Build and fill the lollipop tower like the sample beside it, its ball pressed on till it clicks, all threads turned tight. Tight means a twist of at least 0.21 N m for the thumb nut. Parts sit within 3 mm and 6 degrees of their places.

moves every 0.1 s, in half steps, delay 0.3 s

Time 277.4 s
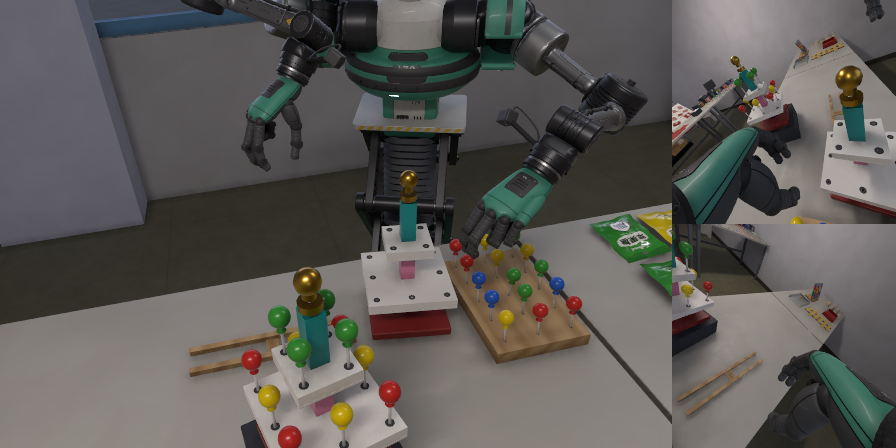C534 R464610468504600494415500448045t515517625i523577625m507577625r490541566l478539559e427550547 L549632427476597505574515565041t515481625i524425625m506425625r490460566l479460558e628608505

L533570488500494510500
L519558492501498506500
L508544496500500503500
L501524498
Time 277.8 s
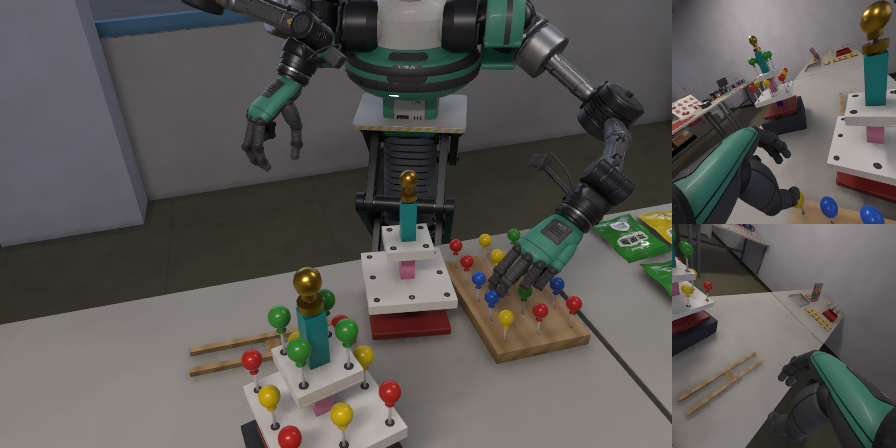C534 R464610468504600494415500448045t515517625i523577625m507577625r490541566l478539559e427550547 L561651422462592504566525571041t515481625i524425625m506425625r490460566l478461559e631616512

hold
hold
hold
L500516500t500494500i499506500m500505500
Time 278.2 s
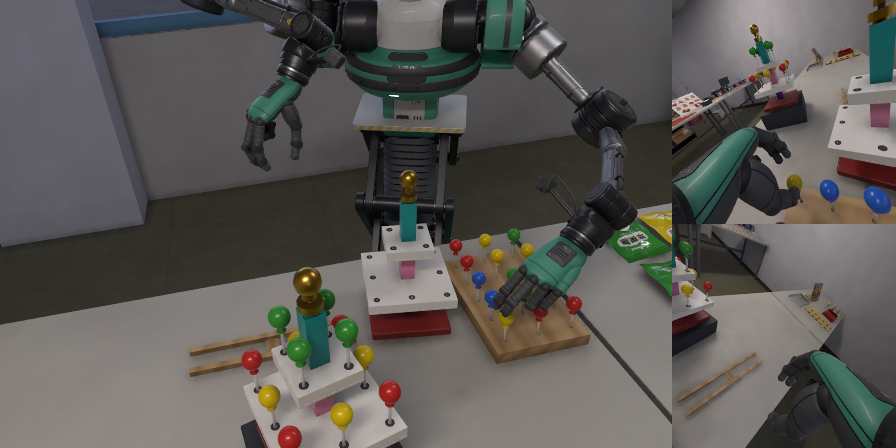C534 R464610468504600494415500448045t515517625i523577625m507577625r490541566l478539559e427550547 L562659421460591504565526571041t515481625i524425625m506425625r490460566l478461559e630620513

L500532500500498500500
L498534499t500495500i500506500m500505500
L500526500t500495500i500505500m500505500
L502516501t500495500i500505500m500505500
Lt500495500i500506500m500505500
